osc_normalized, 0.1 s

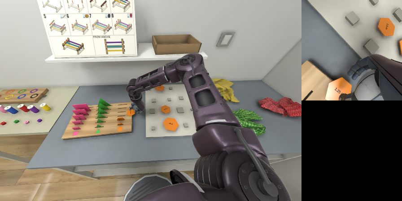R 520 -132 45, 22 54 -81, -29 -76 -58, 38, tips 13 14 105, 20 65 105, 5 64 105, -8 34 56, -18 33 50. Base. Head -28 47. Camera 122 -40 558, 60 -32 -73, -47 -88 0

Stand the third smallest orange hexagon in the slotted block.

[-0.007, -0.005, -0.013, 0.068, -0.022, 0.000, 0.22, 0.000, 0.005, -0.006, 0.000, 0.000, 0.000, 0.000, -0.009, -0.004, 0.000, 0.000, 0.000, 0.000, 0.000, 0.000, 0.000, 0.000, 0.000, 0.000, 0.000]
